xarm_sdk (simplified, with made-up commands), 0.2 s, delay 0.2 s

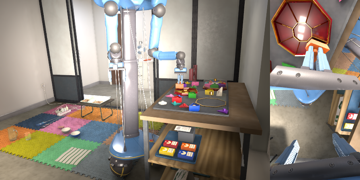R 387 -243 1002, 1 0 -100, 50 86 0, 94. L 335 325 904, 1 -1 -100, -68 -74 0, 13. Base. Camera 1707 -623 1268, -90 35 -25, 37 93 -5
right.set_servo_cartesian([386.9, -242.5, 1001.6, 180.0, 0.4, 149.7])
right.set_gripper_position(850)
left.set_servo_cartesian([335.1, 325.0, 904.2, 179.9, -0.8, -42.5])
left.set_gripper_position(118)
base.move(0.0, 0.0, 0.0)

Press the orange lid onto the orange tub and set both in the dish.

right.set_servo_cartesian([386.5, -242.5, 1001.6, 179.9, 0.4, 149.7])
left.set_servo_cartesian([334.3, 324.6, 883.3, 180.2, -0.6, -42.6])
left.set_gripper_position(254)
base.move(0.0, -0.2, 0.0)
